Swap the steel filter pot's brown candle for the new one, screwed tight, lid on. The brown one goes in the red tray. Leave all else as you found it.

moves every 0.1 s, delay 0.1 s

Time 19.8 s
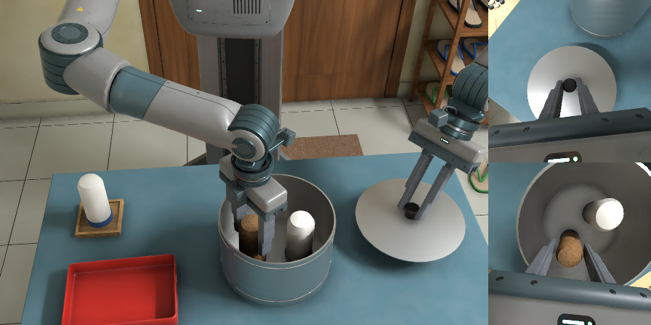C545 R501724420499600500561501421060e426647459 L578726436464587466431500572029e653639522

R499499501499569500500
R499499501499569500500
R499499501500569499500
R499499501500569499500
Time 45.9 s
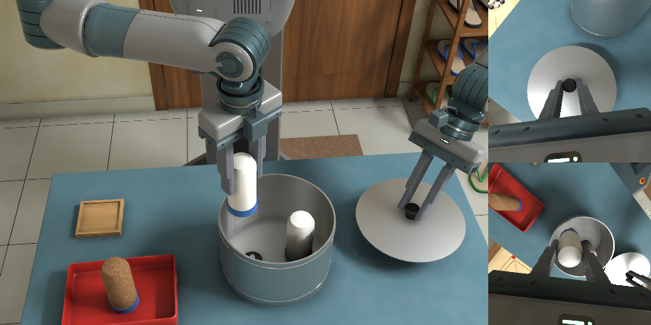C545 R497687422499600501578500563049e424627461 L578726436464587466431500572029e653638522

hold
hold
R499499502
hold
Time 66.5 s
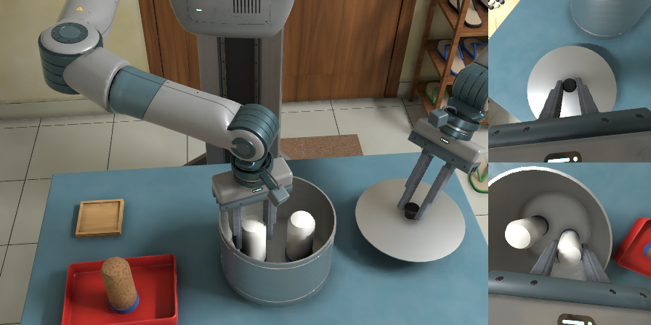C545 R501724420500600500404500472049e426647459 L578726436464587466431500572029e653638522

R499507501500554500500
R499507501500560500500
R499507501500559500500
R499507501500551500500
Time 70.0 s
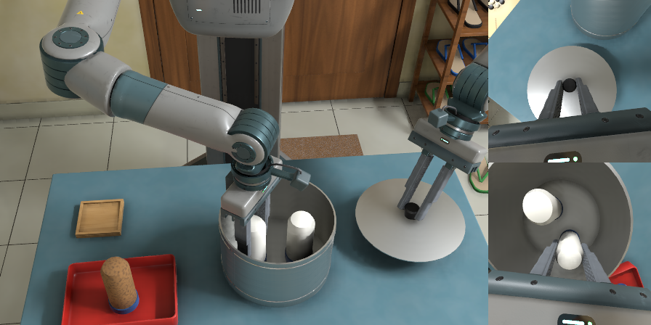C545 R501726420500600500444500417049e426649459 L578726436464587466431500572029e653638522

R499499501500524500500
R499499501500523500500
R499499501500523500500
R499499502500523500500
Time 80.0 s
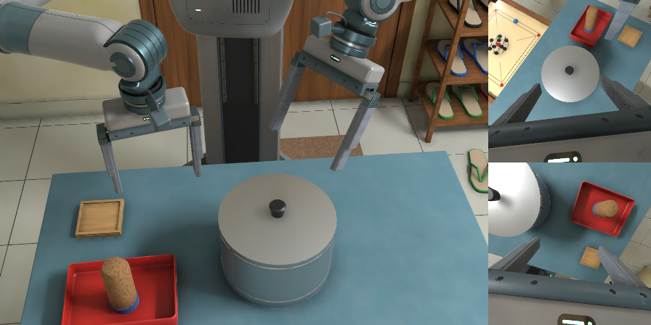C545 R460691428500600500403500474128e387629470 L523676431464587466431499572128e620592492

done
